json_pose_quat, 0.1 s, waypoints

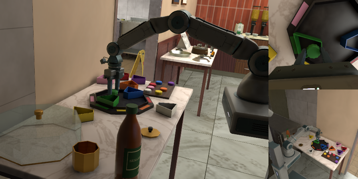R 719 -116 85, -1 1 -100, -40 -91 0, 46. Base. Camera 362 1189 541, 18 -93 -31, -97 -21 8
{"arm": {"position": [0.719, -0.116, 0.085], "rotation": [0.001, -0.978, 0.206, 0.007], "gripper": 0.046}, "base": [0.000, 0.000, 0.000]}

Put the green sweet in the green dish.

{"arm": {"position": [0.728, -0.102, 0.073], "rotation": [0.001, -0.980, 0.198, 0.005], "gripper": 0.044}}
